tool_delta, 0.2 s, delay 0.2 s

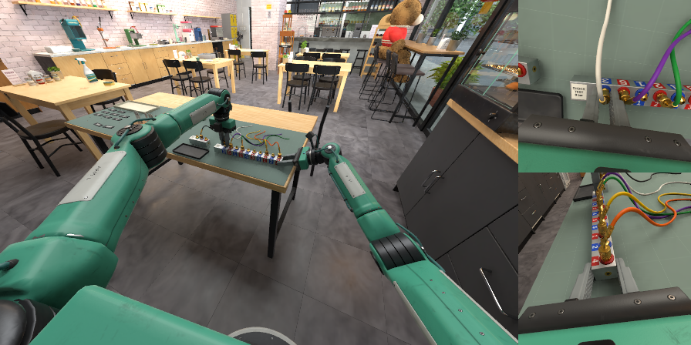R 99 452 623, -87 38 33, 35 0 94, 35. L -162 423 728, 0 100 -1, 90 0 -43, 15. Camera 472, 0 64 77, 100 0 0

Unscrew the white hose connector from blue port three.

R500500500500500500490 L500500500501500400510
